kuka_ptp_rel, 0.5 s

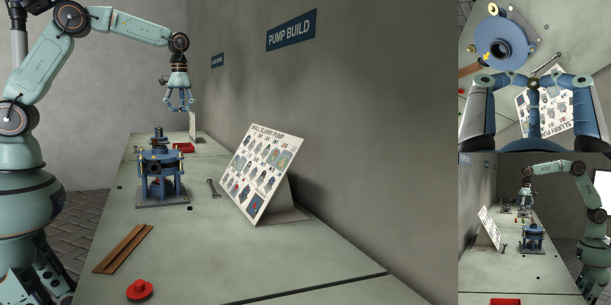R joints -3 22 78 0 74 -12, 538 26 1171, 1 0 -100, 97 26 1, 19, tips 0 -19 132, 14 8 132, -15 8 132. Torso joints 312. Base. Camera 412 -1109 1258, 27 94 -22, 96 -27 1

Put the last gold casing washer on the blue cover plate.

PTP_REL {A1 -1.05, A2 2.00, A3 12.41, A4 0.20, A5 -14.33, A6 0.86}
GRIP(4.1)
